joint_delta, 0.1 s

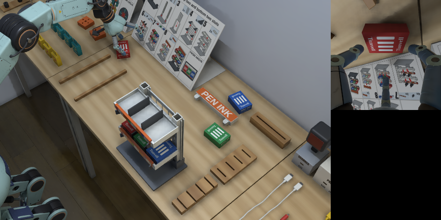R joints -12 46 51 -24 55 -7, 715 83 907, 37 -22 -90, 82 53 21, 105, tips 0 -60 147, 52 30 147, -52 30 146. Torso joints 187. Base. Camera 34 -1020 2062, 39 48 -79, 77 -64 -1

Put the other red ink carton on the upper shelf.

R504515492500491499501t500500500i500500500m500500500 B500500500
